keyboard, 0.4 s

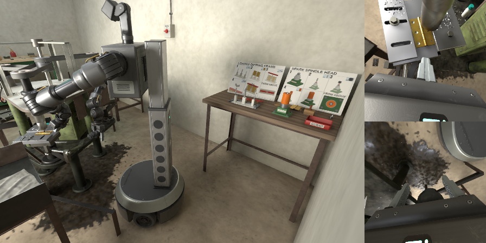R -670 777 1276, -8 99 -12, 83 0 -56, 82. L -881 627 1132, -61 77 21, 32 0 95, 0. Base. Camera 1330, 0 44 90, 100 0 0

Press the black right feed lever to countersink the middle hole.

R> f14 w2
